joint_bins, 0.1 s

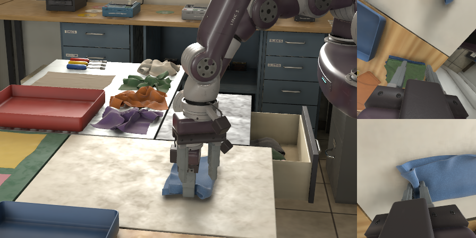R joints -38 83 2 64 -6 35 42, 451 97 817, 0 -8 -100, 2 -100 8, 20. L joints 22 28 34 93 0 24 -91, 412 331 973, 0 0 -100, -94 -35 0, 50. Torso joints 825. Base. Camera 329 1336 1456, 11 -93 -34, -99 -13 2

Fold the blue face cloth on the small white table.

129 128 128 128 128 129 127 42 128 128 128 128 128 128 128 136 128 128 128 128
